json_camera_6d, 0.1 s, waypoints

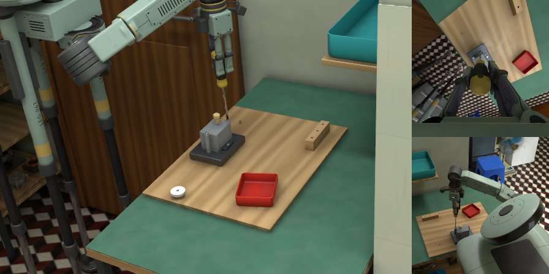R 36 -185 1736, 12 85 51, 46 41 -79, 31. Base. Camera 1008, -11 -85 -52
{"arm": {"position": [0.036, -0.185, 1.736], "rotation": [0.879, -0.328, 0.345, 0.462, 0.411, -0.786], "gripper": 0.031}, "base": [0.000, 0.000, 0.000]}

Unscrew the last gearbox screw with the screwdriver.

{"arm": {"position": [0.038, -0.181, 1.737], "rotation": [0.096, -0.530, 0.842, 0.988, -0.051, -0.144], "gripper": 0.000}, "base": [0.000, 0.000, 0.000]}
